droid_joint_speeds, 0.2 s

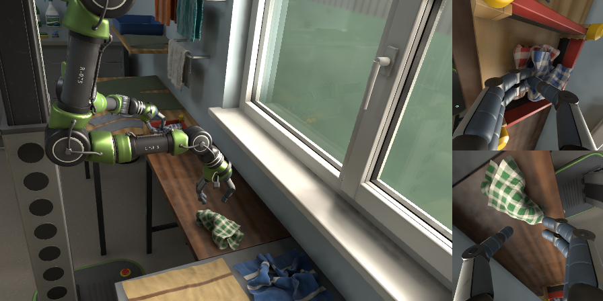R joints 1 -23 113 -11 -51 -155, 387 -232 122, 3 8 -100, -94 34 0, 47, tips 0 -33 146, 12 32 147, -12 31 147. L joints 54 -20 89 87 -47 76, 387 401 70, 55 4 -83, 83 5 55, 0, tips 0 8 142, 12 -2 146, -12 -2 145. Torso joints 779. Base. Camera -38 -1076 822, 41 77 -48, 90 -42 10

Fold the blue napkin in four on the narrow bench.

[0.00, 0.00, 0.00, 0.00, 0.00, 0.00, 0.63, 0.000, 0.000, 0.000, 0.000, 0.000, 0.000, 0.000, 0.000, 0.000, 0.03, -0.01, -0.01, -0.02, -0.02, -0.02, 1.00, 0.000, 0.000, 0.000, 0.000, 0.000, 0.000, 0.000, 0.000, 0.000, 0.000, 0.000, 0.000, 0.00]
